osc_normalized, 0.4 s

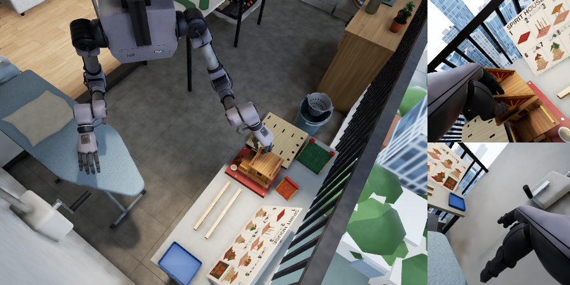R 418 -301 260, 39 -10 -91, 92 9 39, 96, tips 15 -12 123, 26 105 124, 5 106 125, -16 106 122, -40 102 103. L 498 450 226, 2 4 -100, -79 -62 -4, 18, tips 15 -30 124, 22 -63 126, 5 -63 125, -12 -41 60, -27 -38 54. Base. Camera 1077 -4 1381, -49 18 -85, 25 97 6

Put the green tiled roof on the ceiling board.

[0.000, 0.000, 0.000, 0.000, 0.000, 0.000, -1.00, 0.000, 0.000, 0.000, 0.000, 0.000, 0.000, 0.000, 0.000, 0.000, 0.000, 0.000, 0.000, 0.000, 0.000, 0.000, -0.001, 0.000, 0.051, 0.000, 0.000, 0.000, 0.60, 0.000, 0.000, 0.000, 0.000, 0.000, 0.000, 0.000, 0.000, 0.000, 0.001, 0.003, 0.021, 0.002, 0.002, 0.013, 0.000, 0.000, 0.000]
